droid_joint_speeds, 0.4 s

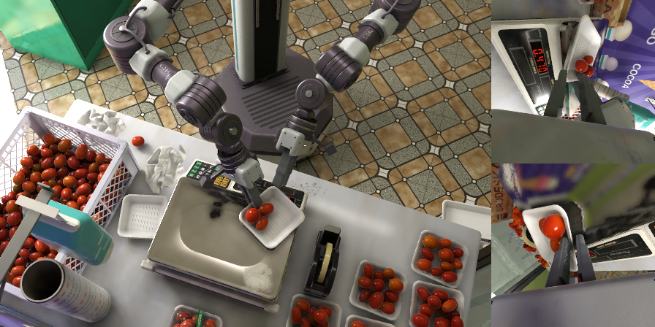R joints 87 60 -84 89 -60 -12 4, 650 -374 121, 56 11 -82, -76 -33 -56, 13. L joints 83 -14 -87 58 -36 -23 -3, 639 -311 150, 52 -62 -58, 24 -55 80, 22. Torso joints 607. Camera 994 -534 1156, -40 16 -90, 41 91 -2

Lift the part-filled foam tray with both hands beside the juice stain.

[-0.01, -0.05, 0.03, -0.05, -0.04, 0.05, 0.16, 0.88, -0.02, -0.11, -0.09, -0.42, 0.10, 0.40, -0.29, 0.88, 0.000]
